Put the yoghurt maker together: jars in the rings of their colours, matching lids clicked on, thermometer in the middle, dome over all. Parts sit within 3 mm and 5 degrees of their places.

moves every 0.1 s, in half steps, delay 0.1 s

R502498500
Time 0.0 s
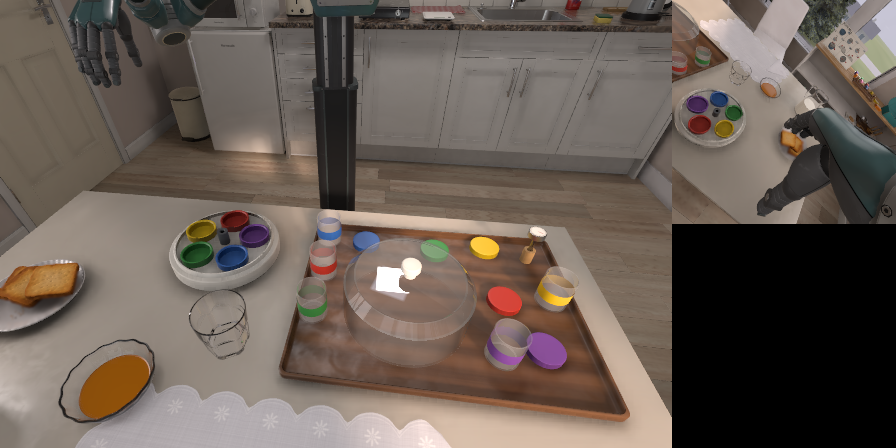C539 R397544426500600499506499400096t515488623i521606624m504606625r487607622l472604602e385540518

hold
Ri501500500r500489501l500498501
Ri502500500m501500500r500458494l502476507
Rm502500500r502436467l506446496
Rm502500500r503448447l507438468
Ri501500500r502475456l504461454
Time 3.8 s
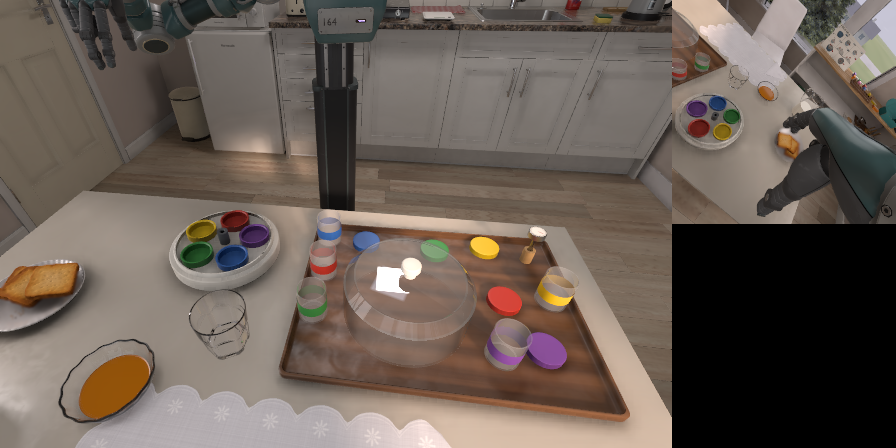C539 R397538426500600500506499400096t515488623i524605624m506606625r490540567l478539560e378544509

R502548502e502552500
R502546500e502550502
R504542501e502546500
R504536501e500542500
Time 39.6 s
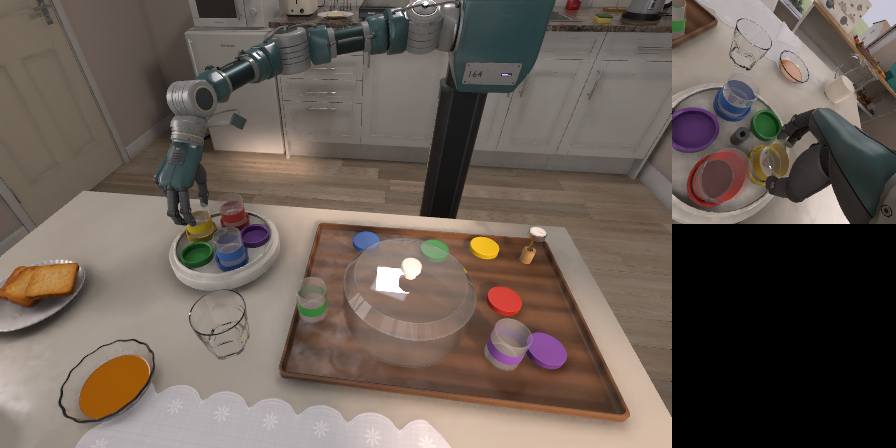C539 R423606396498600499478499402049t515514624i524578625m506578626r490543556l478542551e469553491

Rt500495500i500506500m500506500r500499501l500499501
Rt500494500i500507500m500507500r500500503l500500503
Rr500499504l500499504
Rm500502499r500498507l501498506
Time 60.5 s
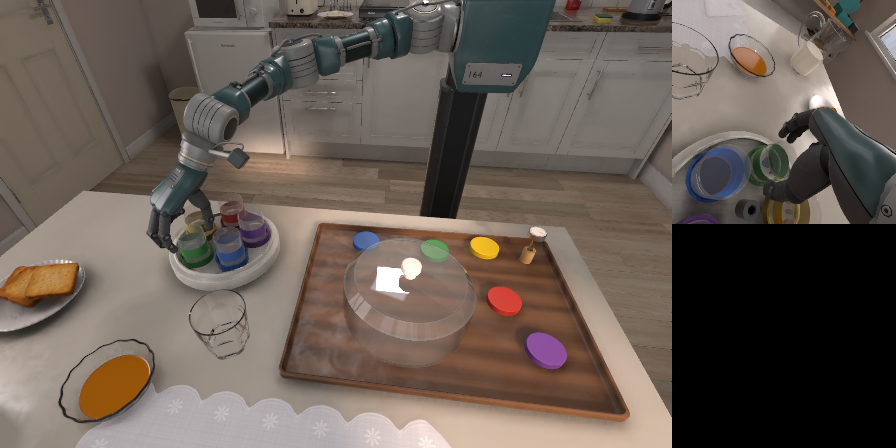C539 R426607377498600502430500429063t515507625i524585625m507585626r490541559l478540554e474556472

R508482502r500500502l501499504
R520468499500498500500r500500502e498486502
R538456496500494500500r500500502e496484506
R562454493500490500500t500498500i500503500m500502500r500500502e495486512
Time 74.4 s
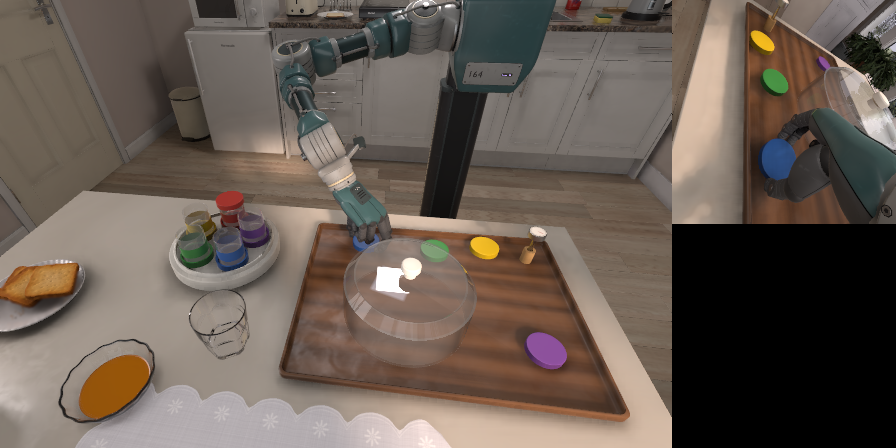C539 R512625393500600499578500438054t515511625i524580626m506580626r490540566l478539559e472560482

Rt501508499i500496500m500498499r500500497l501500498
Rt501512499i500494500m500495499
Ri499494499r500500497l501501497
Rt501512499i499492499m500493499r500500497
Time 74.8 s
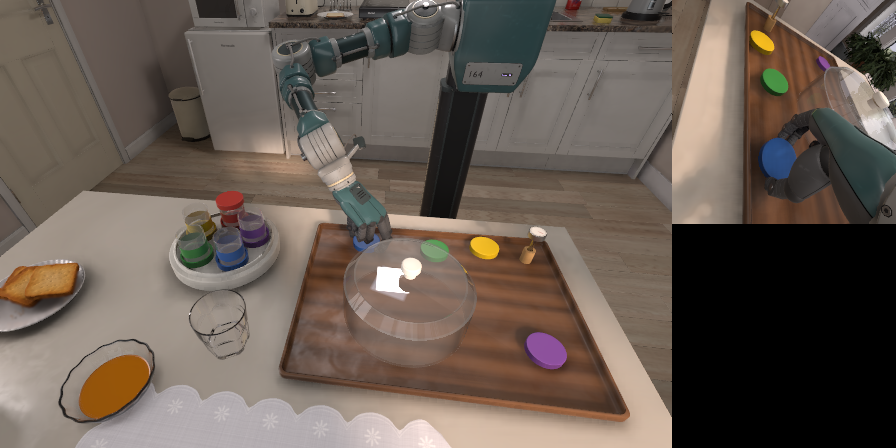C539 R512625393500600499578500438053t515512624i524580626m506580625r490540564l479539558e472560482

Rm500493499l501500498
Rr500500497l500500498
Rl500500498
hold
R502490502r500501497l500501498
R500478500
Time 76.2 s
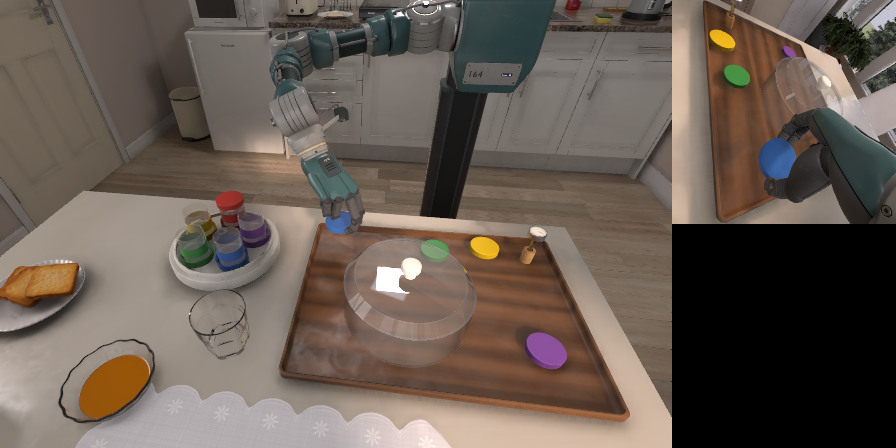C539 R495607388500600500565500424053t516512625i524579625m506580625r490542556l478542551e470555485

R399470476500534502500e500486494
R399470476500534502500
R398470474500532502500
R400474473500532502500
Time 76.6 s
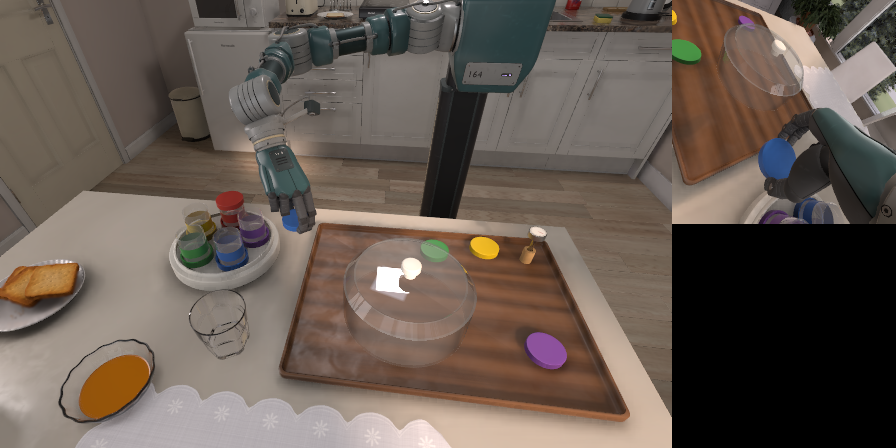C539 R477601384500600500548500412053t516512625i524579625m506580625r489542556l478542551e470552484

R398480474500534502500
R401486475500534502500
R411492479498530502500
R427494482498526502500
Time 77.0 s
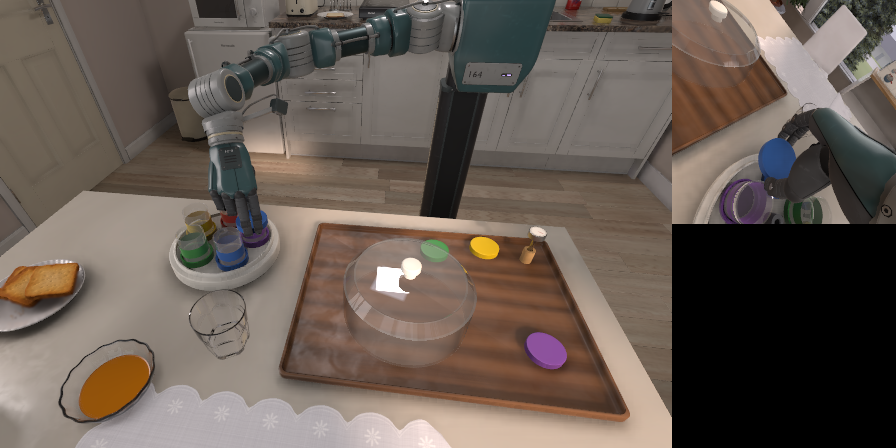C539 R457598379501600501527501404053t516512625i524579625m506579625r489542556l478542551e472552478

R447496489500518502500
R470498494500512502500
R488498497
hold
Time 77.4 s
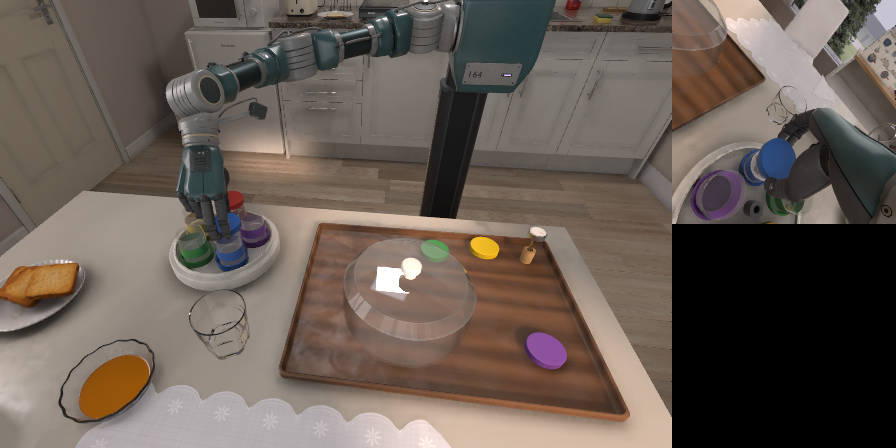C539 R445597375501600500514500401053t516512625i524579625m506579625r489542556l478542551e474552472

hold
hold
R504508504500500502500
R504518504
R504524502500500502500
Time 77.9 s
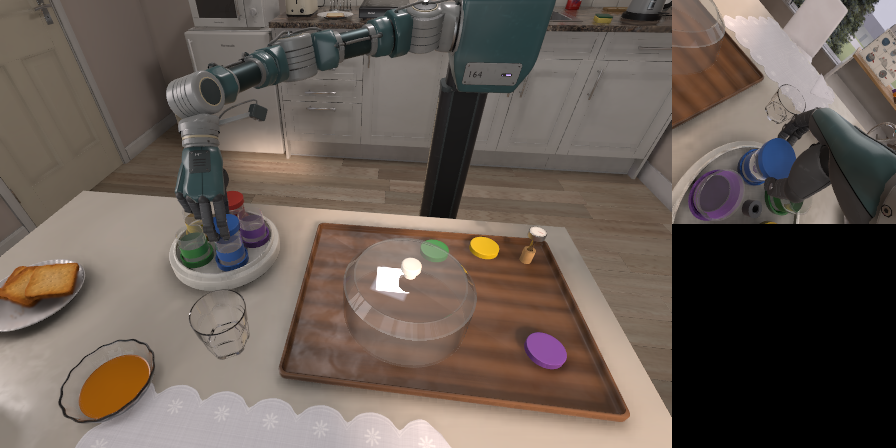C539 R444599375500600500513500401053t516512625i524579625m506579625r489542556l478542551e474552472

R504522502500500502500
R504518502
R502514502t500509499i500495499m500496499
R502508502t500503500i500498500m500499500
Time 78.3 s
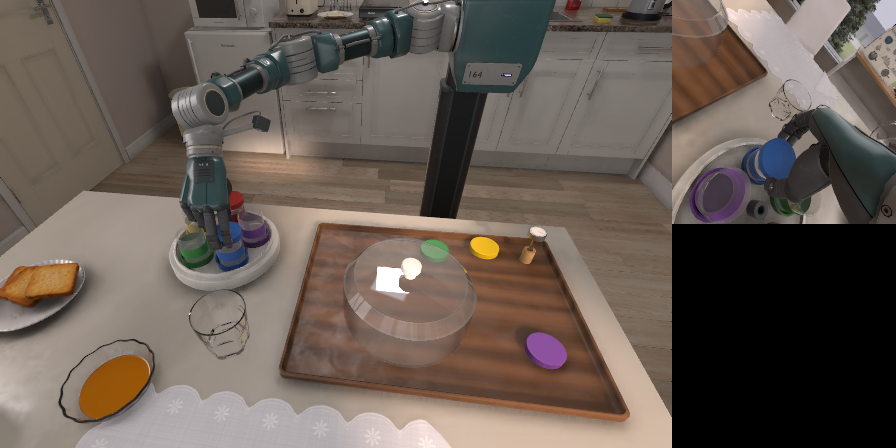C539 R444603375499600501513501401053t516512624i524579625m506579625r489542556l478542551e474554473

R504506502t500499500i500501500m500501500
Rt500499500i500502500
Rt500498500i500502500m500502500
Rt500498500i500503500m500503500
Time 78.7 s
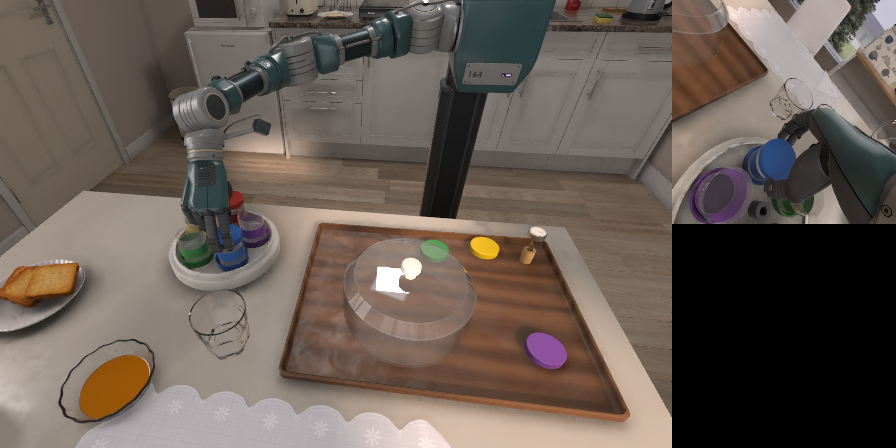C539 R444604375499600500513501401056t516510624i524581625m506581625r489542556l478542551e474555473

Rt500495500i500506500m500506500r500499501l500499501
Ri500506500m500506500r501497503
Rr500498506l501498505
Rt500499500r500499504l501499503
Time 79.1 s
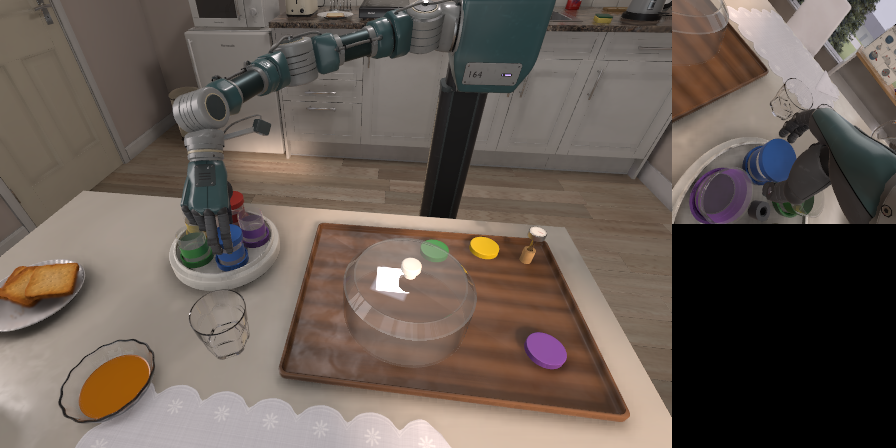C539 R444604375499600501513501401066t516505625i524587625m506587625r490540558l478541552e474555472

R504492502m500501500r500500503l501499506e500490494
R508484500r500501504e502490500
R522472495l500499504
R543464490r500501503l500500502
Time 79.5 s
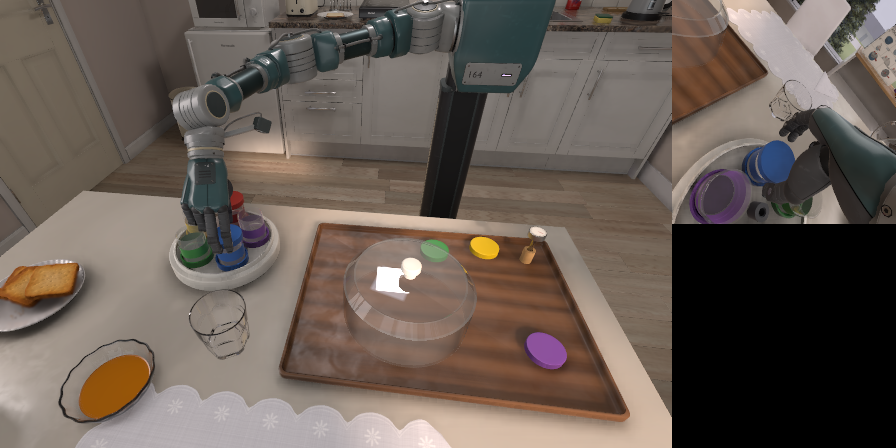C539 R445603375499600501513501401068t515505624i524588625m506588625r490540562l479540557e474553473

R567464480r500500502
R591470471l501500501
R606480464
R616486462
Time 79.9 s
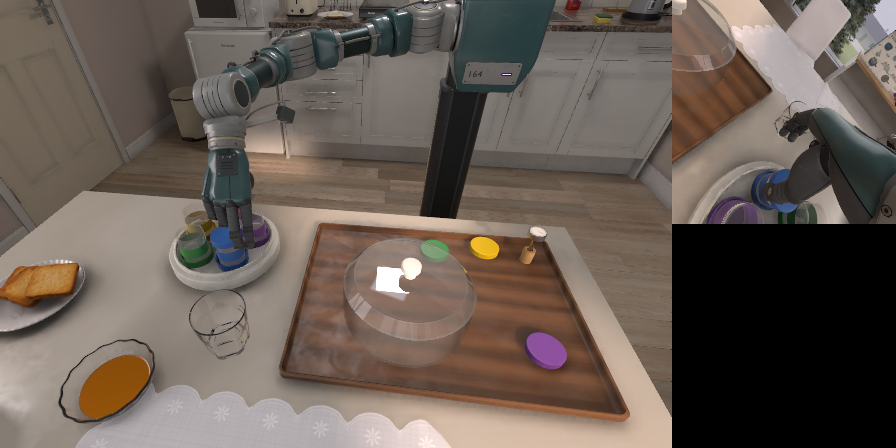C539 R459597370499600501513501401068t515505624i524588625m506588625r490541566l479539560e474552473

R616490462498500500500e510498471
R618492461e514498465
R616492462e518498459
R618492461e522498455
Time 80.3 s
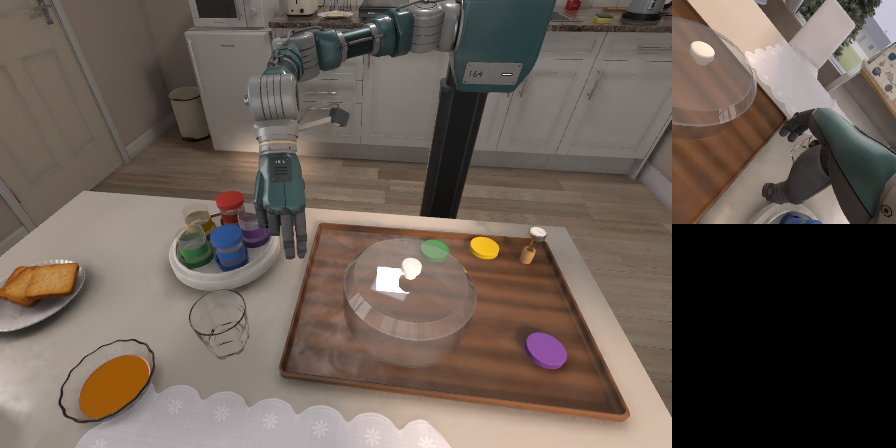C539 R481595362498600500513500401068t515505624i524588625m506588625r490541566l479539560e475551468

R616492462
R616492462
R616492462
R616492462
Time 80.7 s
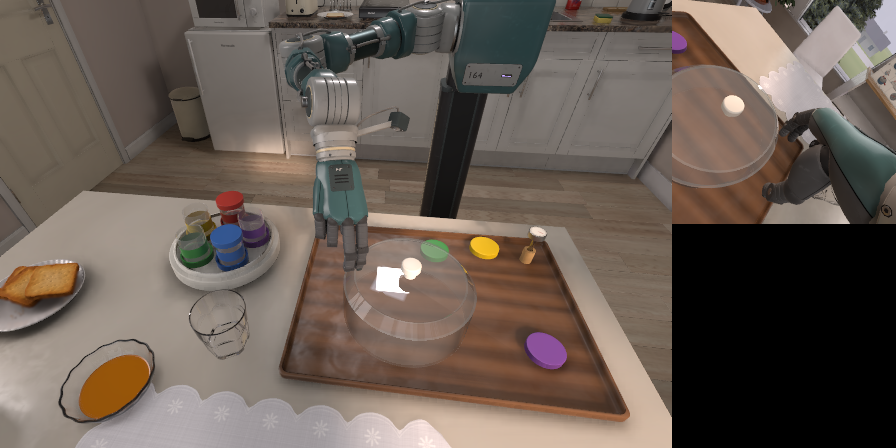C539 R504594354499600500513501401068t515505624i524588625m506588625r490541566l479539560e480551458

R616492462e545496441
R616496462498500498500
R616500464
R614506464
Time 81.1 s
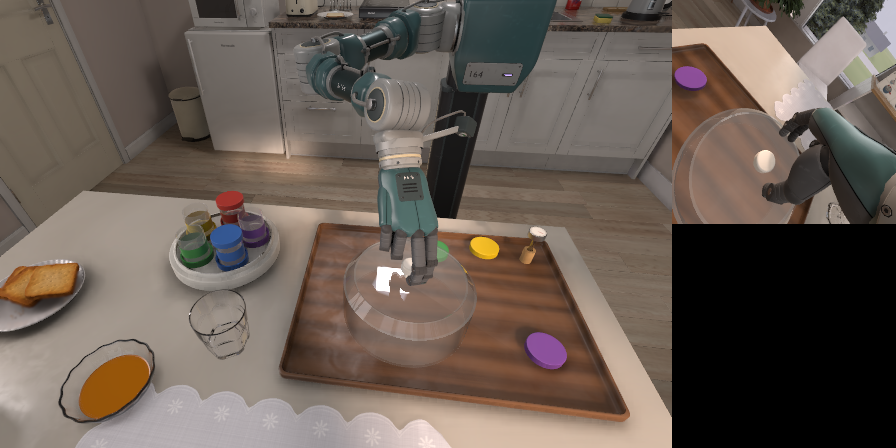C539 R527593346500600500513500401068t515505624i524588625m506588625r490541566l479539560e489551446

R614512464
R612522464e573504440
R608534464
R602544466
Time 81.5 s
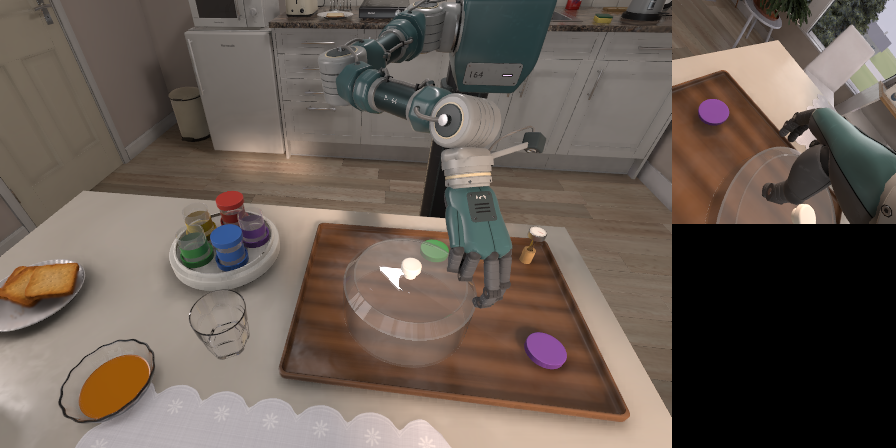C539 R549597338500600501513501401068t515505624i524588625m506588625r490541566l479539560e502552434

R596558469
R595566471
R587566473
R579562476498498500500
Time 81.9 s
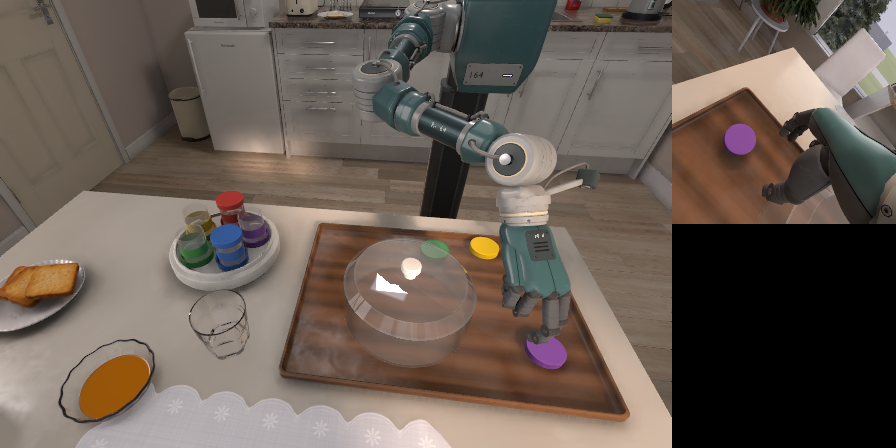C539 R568609331500600501513501401068t515505624i524588625m506588625r490541566l479539560e518557426

R559548481
R541532488
R522516495
R510506499
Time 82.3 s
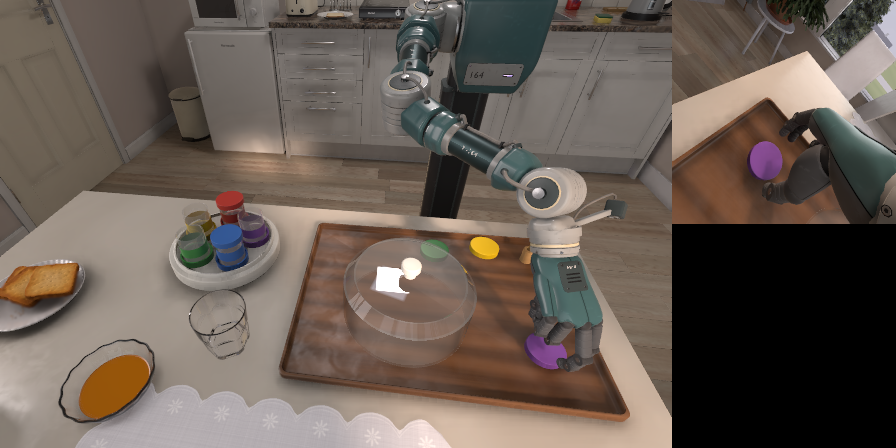C539 R579618327500600501513501401068t515505624i524588625m506588625r490541566l479539560e531562422

hold
hold
R504508504e504498500
R504520504
R504528504
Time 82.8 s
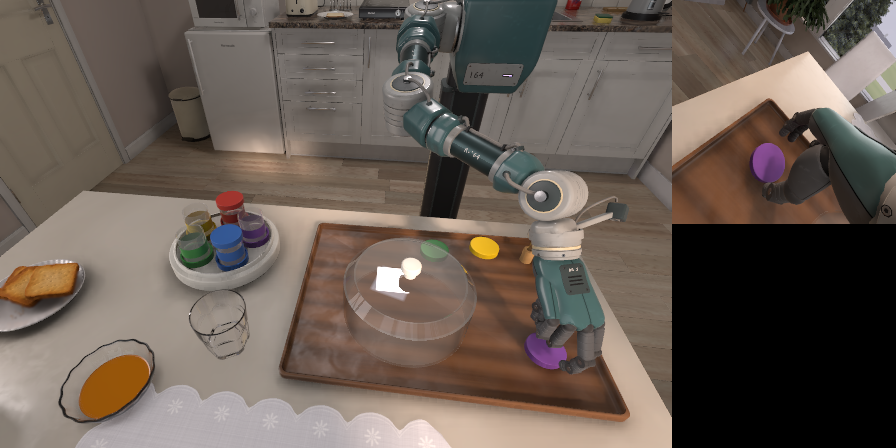C539 R580619327500600500513500401068t515505624i524588625m506588625r490541566l479539560e533562422

R504530504t500503500i500497500m500497500
R502522504t500508500i500491500m500492500
R502516502t500512500i500488500m500488500
Rt499501500i500499500m500497500
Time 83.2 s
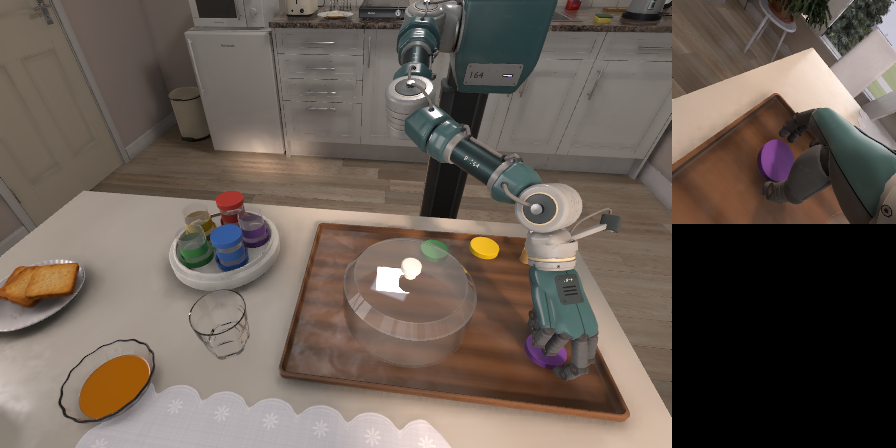C539 R580624327500600500513500401062t516508625i524584625m506585625r490541566l479539560e534564422

R502502502t500504500i499499500m500499500r500500499l500500499
Rt500509499i499498500m500498499r500500497l500500497
Rt501512499i499495500m500496499
Rm500495499r500500497
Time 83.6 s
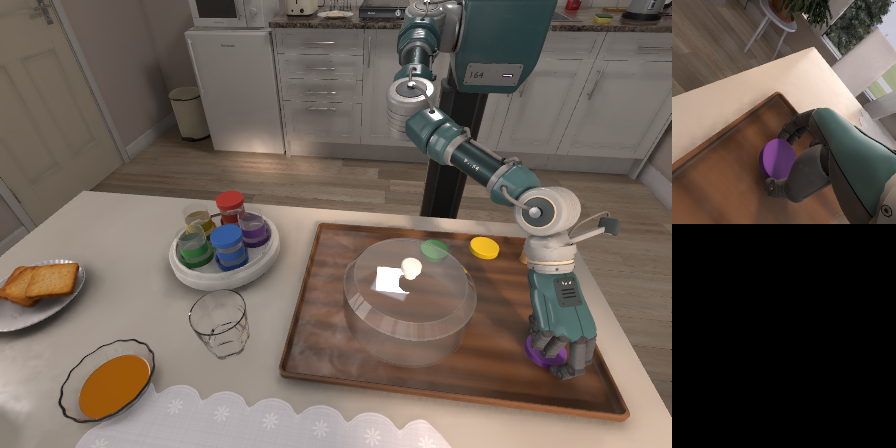C539 R580625327500600500513500401054t515512625i523580625m506581625r490541565l479539559e534565422

Rt500511499i500493499m500493499r500500497l501501497
hold
Ri500493499m500493499r500500497
Rt501512499r500501497l500500498
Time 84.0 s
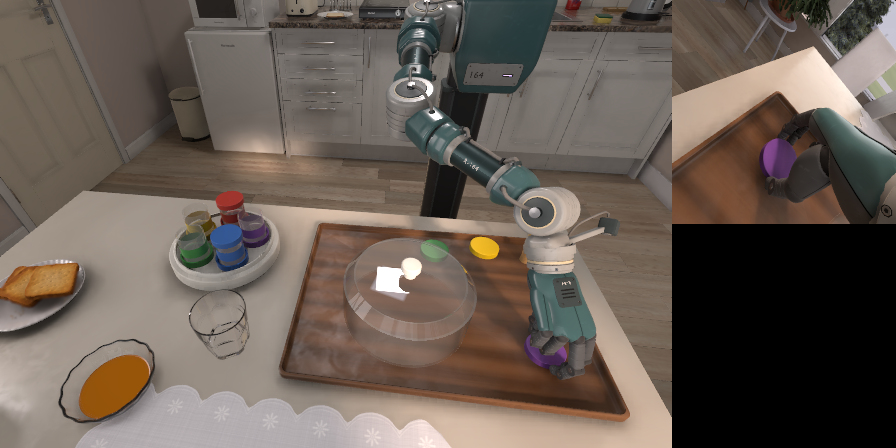C539 R580625327500600500513500401052t515513624i524579625m506581625r490540561l479540555e534565422

hold
R502496502r500501497l500500498
R502488502
R500476504
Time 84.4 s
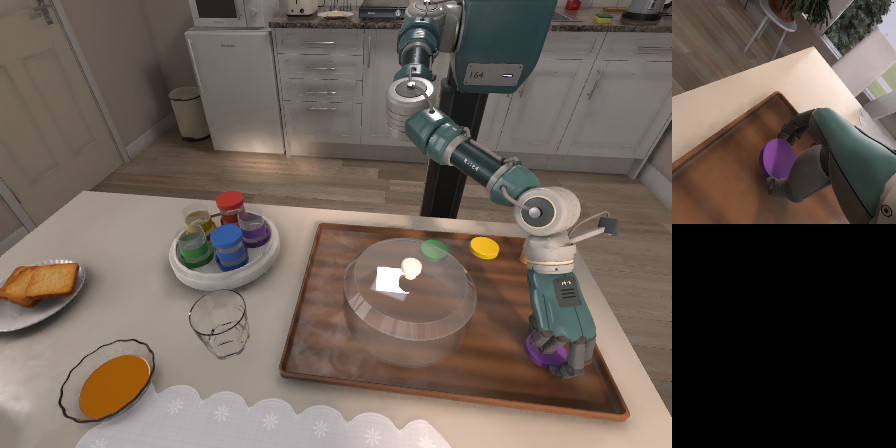C539 R580625327500600500513500401052t515513624i524579625m506580625r490541558l479540553e534565422

R494454506498504500500r499501499l500501499
R487436511500506500500
R471422518500512500500
R453420527500516500500e443458511
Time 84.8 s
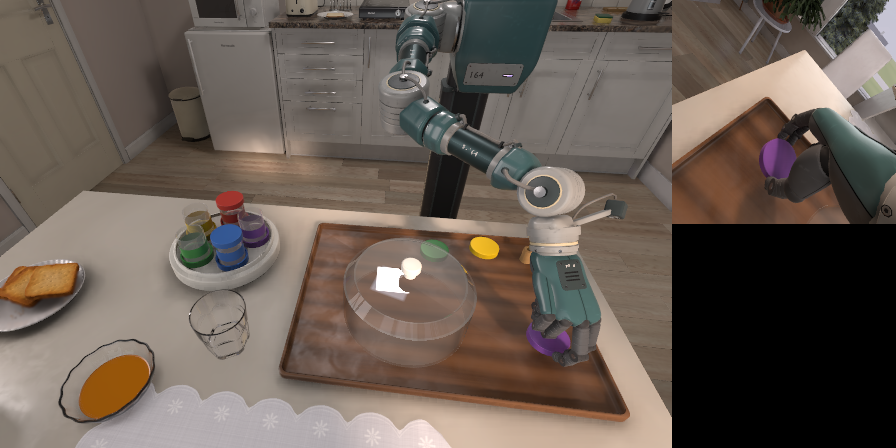C539 R579618328500600500511500401052t515513624i524579625m506580625r490542557l478541552e531562422

R434424536500524500500
R420432542500528500500
R414442547502530500500
R410448547502530500500
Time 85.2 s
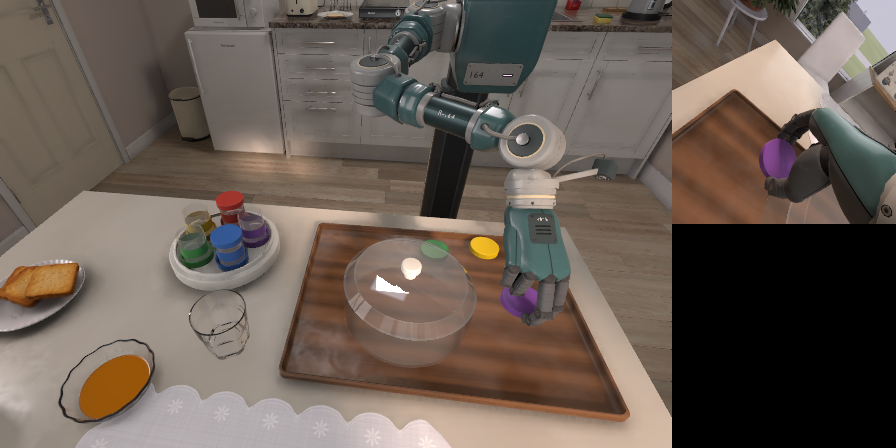C539 R566603334500600499496499400052t515513624i524579625m506580625r490542556l478541552e517554426

R409456549502532500500e434476538
R405464551500534500500
R403472551500536500500
R401482554500536500500
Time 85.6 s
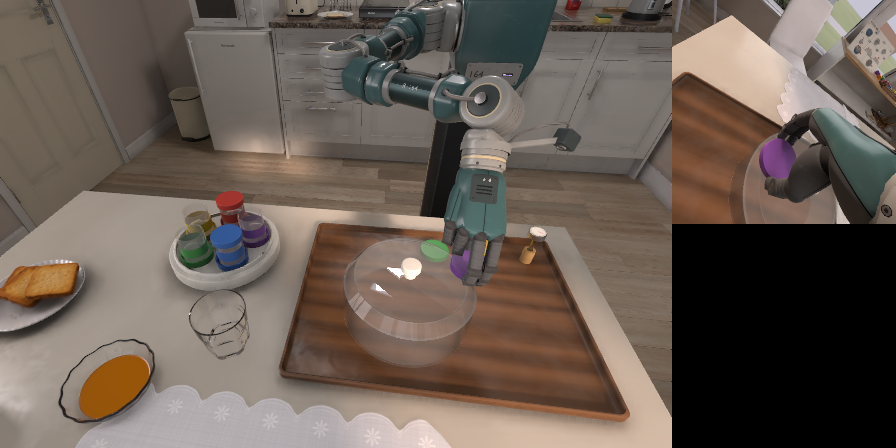C539 R545593345501600499472499404052t515513624i524579625m506580625r490542556l478541552e503550434

R401492554502536500500
R401500554502536502500e447496553
R401504554502536502500e451492553
R399506554500536502500
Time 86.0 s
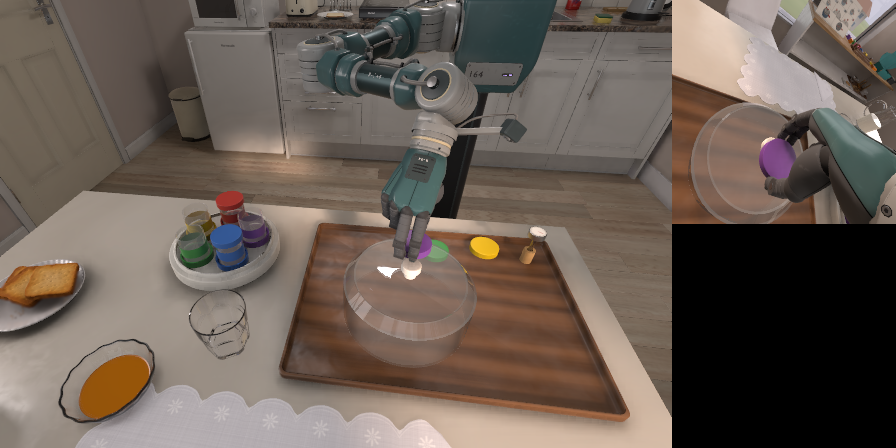C539 R528591354501600500451500413052t515513624i524579625m506580625r490542556l478541552e491549444

R399508554500536500500
R399510554500534500500
R399508554502534500500
R399508552500536500500
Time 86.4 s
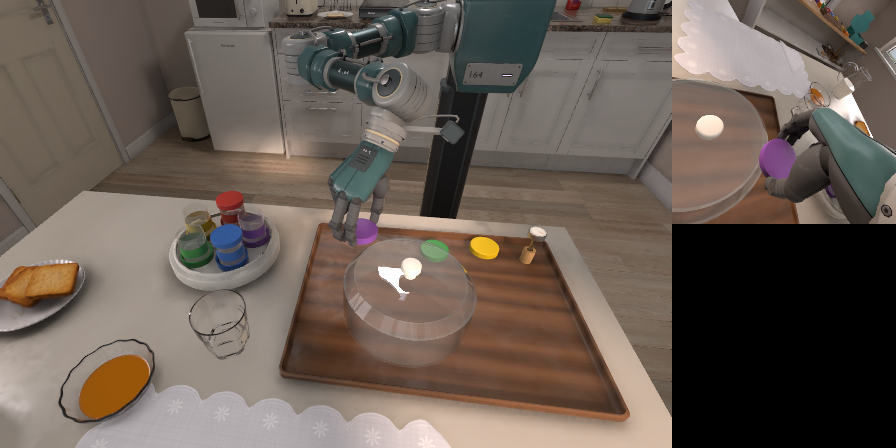C539 R504593366500600499429500429052t515513624i524579625m506580625r490542556l478541552e482549455

R401510554500536500500e473496550
R401510554500536502500
R399508554500536502500
R399510554500536500500
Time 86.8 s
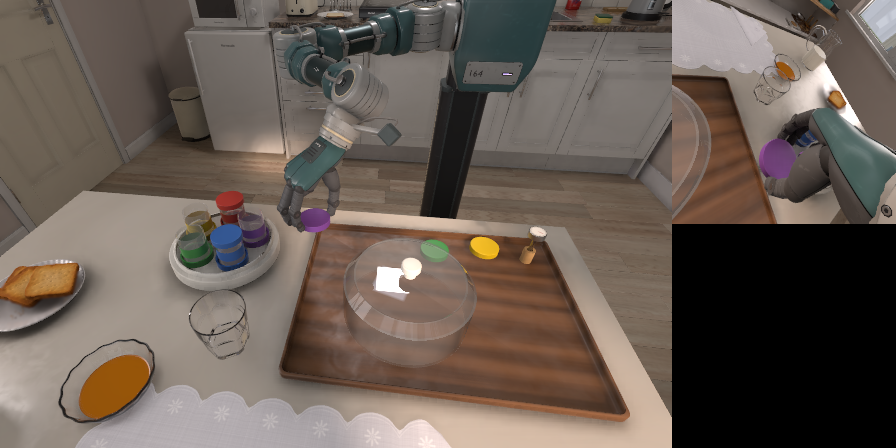C539 R484595377500600500414500449052t515513624i524579625m506580625r490542556l478541552e476549466

R399508554500536500500
R401508554502536500500
R412506547502532502500
R426506540500526502500
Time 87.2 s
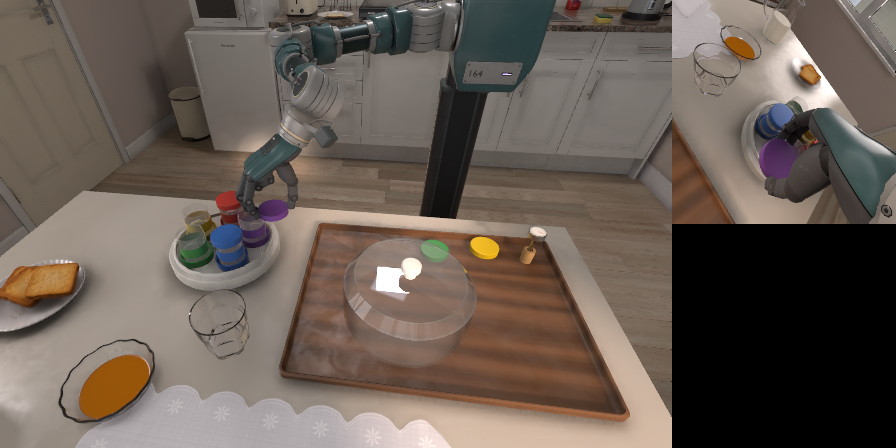C539 R463597387501600500404501472052t515513624i524579625m506580625r490542556l478541552e472549476

R448504529500518502500
R467500520500512500500
R486500509500506500500
hold
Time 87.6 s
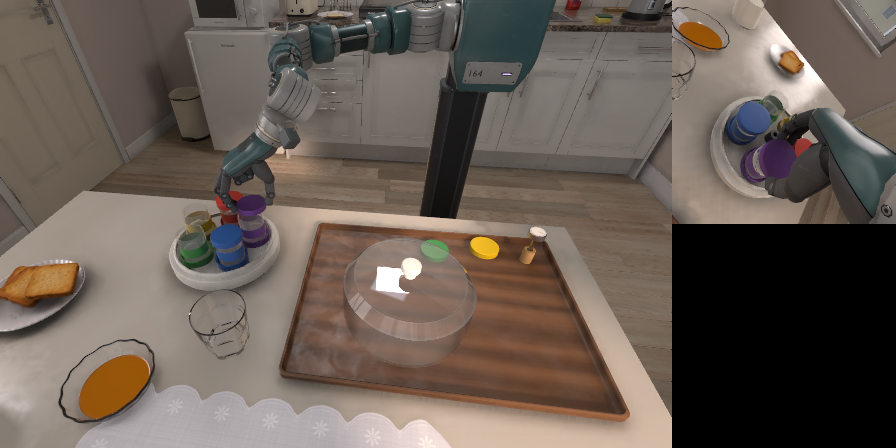C539 R453598392501600500401501483052t515513624i524579625m506580625r490542556l478541552e471549479

R502498502
hold
hold
R500504500498500502500
R498512498498500504500e500500500
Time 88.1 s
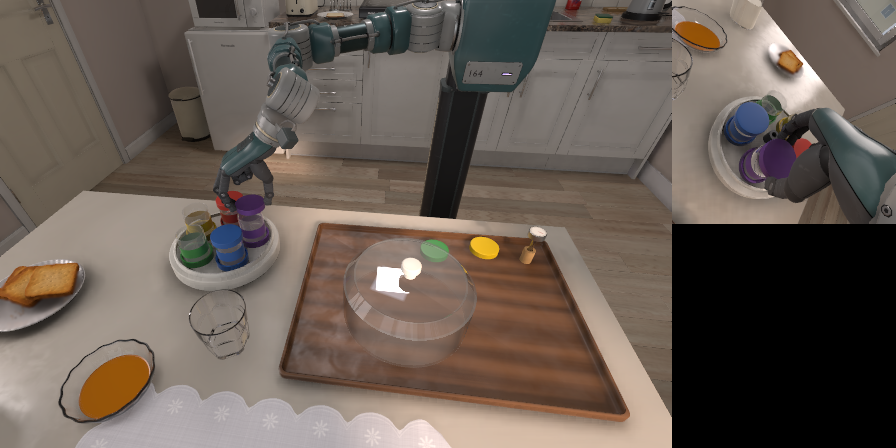C539 R453598392500600500401500483052t515513624i524579625m506580625r490542556l478541552e471549480

R498520500e500498498
R500520500t502512499i498494500r500501499l500501499
R500516500
R502512500t501509499i499495499m500495499
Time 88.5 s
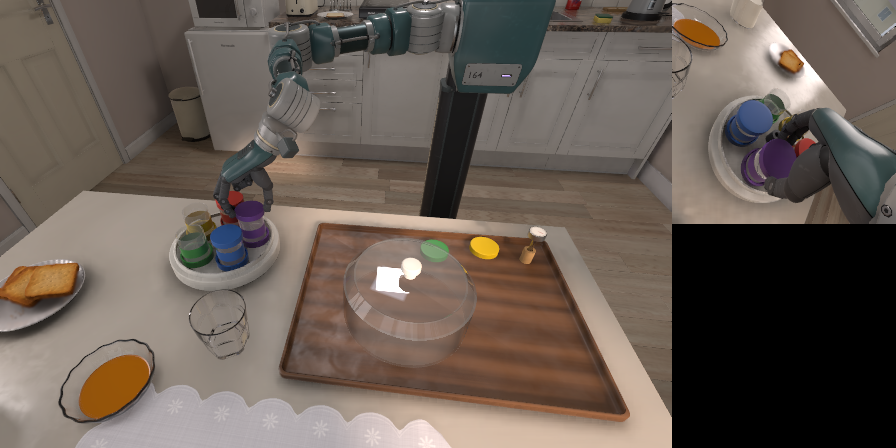C539 R452602392499600500401499483052t516513624i524579625m506580625r490542556l478542552e471549479

R502508502t500503500i501498500m500499500l500499500
R502506502t499500500i501500500m500501500r500499501l500499501
Rt499499500i501501500m500502500
R502500502t499498500i500502500m500502500
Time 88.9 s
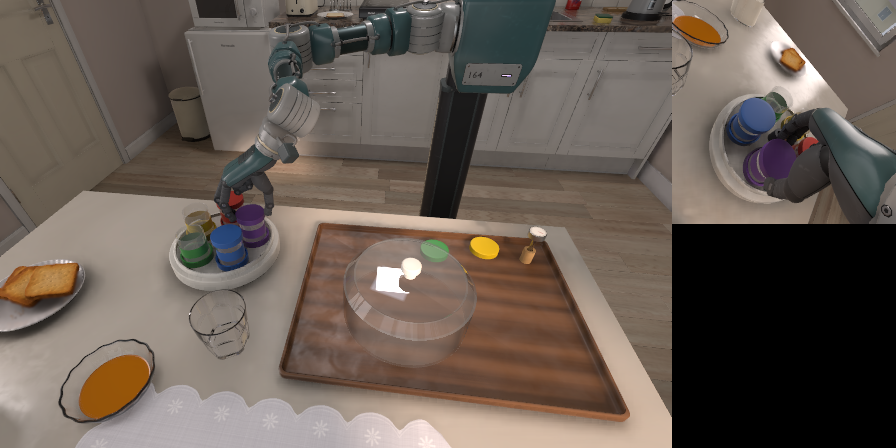C539 R452604392499600500401499484054t516511625i524580625m506581625r490543556l478541551e471550479

Rt499498500i500503500m500503500
Rt500495500i500506500m500505500r500500501l501500501
Rt500495500i500507500m500505500r500499504l500500503
Rt500496500m500504500l501498505
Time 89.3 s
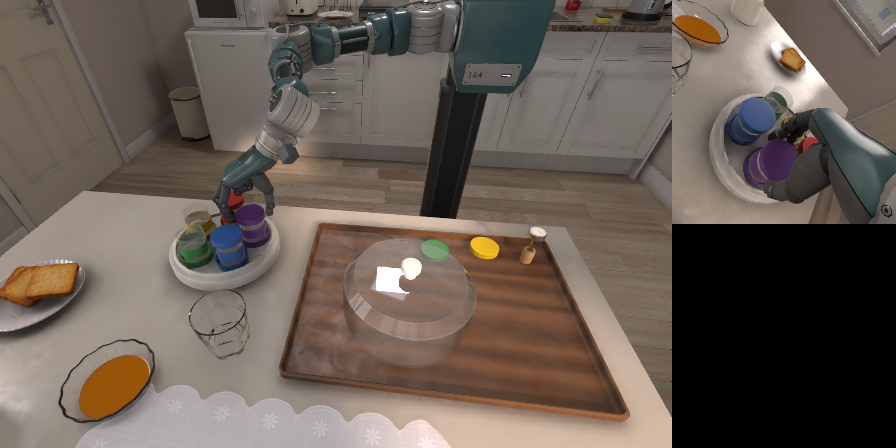C539 R452605392499600500401499484062t516508625i524585625m506585625r490542557l478541552e471550479

Rr500499507l500499503
R504492502
R508484502r500500504l501500502
R520472501r500500502l501500502
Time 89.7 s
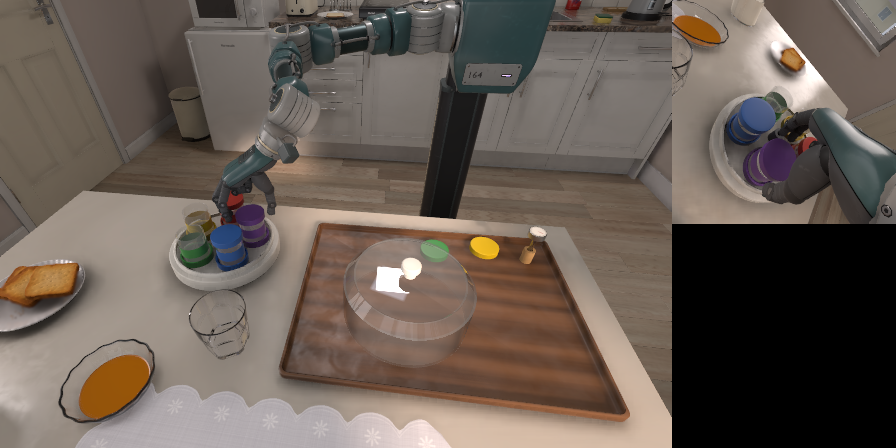C539 R452604392499600500401499484068t515505625i524588625m506588625r490540564l478540556e471550479

R538464498
R564466496l500500502
R588478495
R606496494
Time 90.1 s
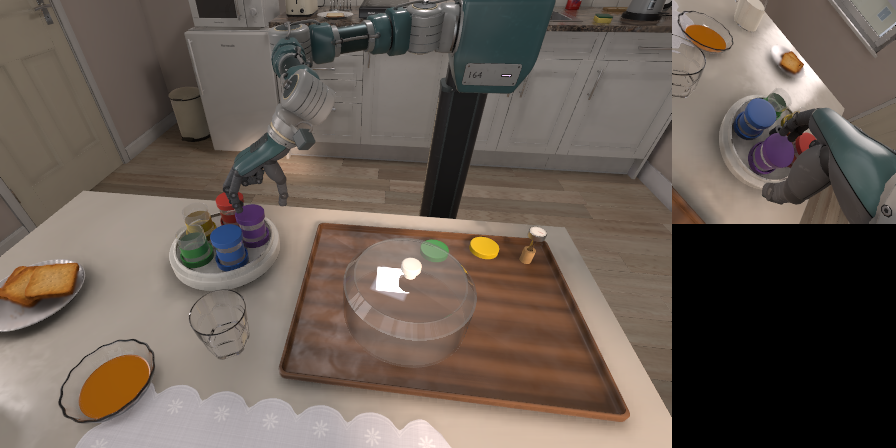C539 R461598391498600499401498484069t515505625i524588625m506588625r490540566l478540559e471549478

R614512494l501499501
R616524494e518514457
R616528494e521512451
R616528494500500498500e527514444
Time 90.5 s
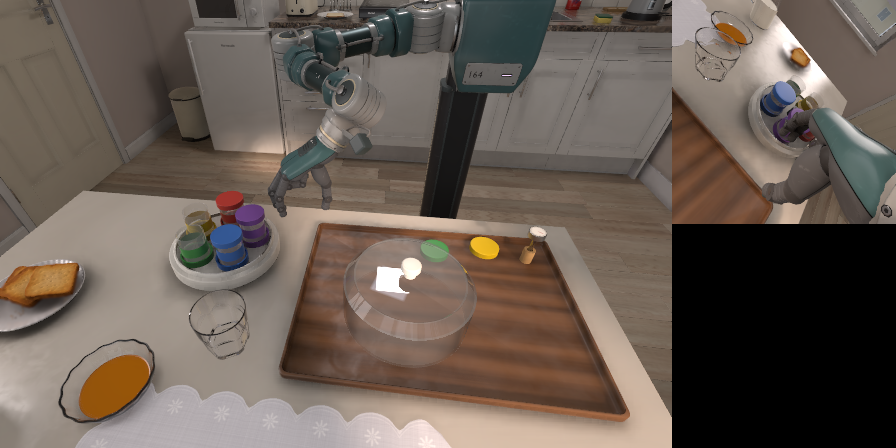C539 R483601390498600499401498483069t515505625i524588625m506588625r490540566l479539560e474551471

R616528494e533522440
R616528494e537524440
R618528494e543528438
R618528494e548516433
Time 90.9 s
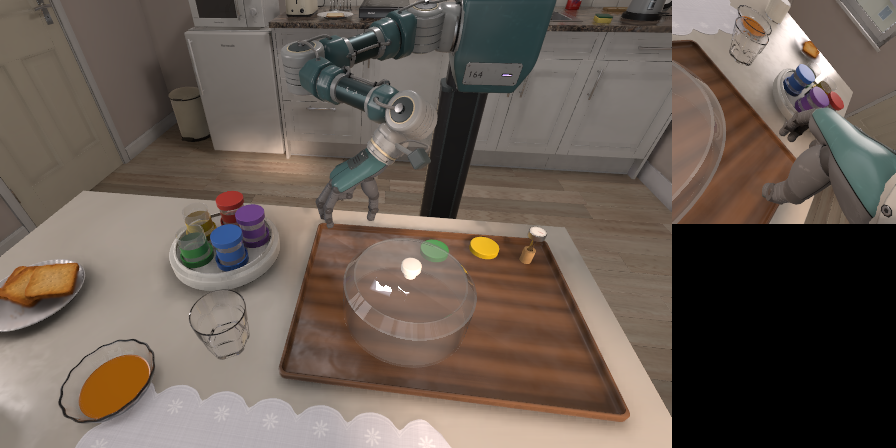C539 R506607388499600500401499484069t515505625i524588625m506588625r490540566l479539560e480555459

R616528494e552494429
R614528494e556472427
R614528494e564466426
R608526494500500498500e570466430
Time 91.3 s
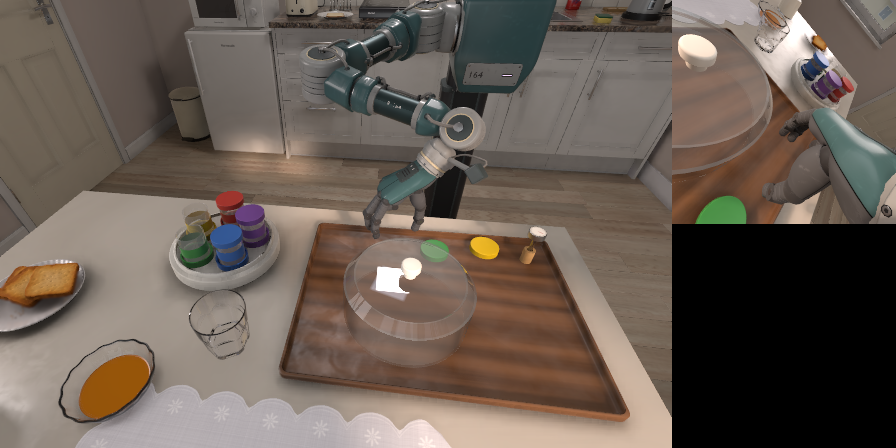C539 R529613386499600500401499484069t515505625i524588625m506588625r490540566l479539560e491554445

R596522495e569472440
R574518496e554476457
R550512497e540480470
R526508501e521488485
